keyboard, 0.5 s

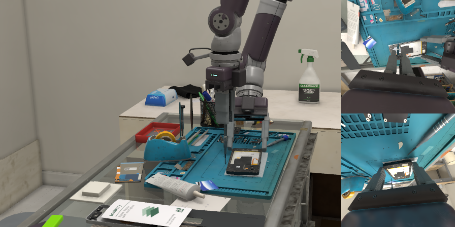R 177 459 1356, -12 80 -59, 98 0 -19, 74. L 114 357 1262, -1 100 0, 57 0 82, 14. Base. Camera 486, -1 26 96, 100 3 0

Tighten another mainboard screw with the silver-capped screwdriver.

R> x6 L> f4 w1 x14
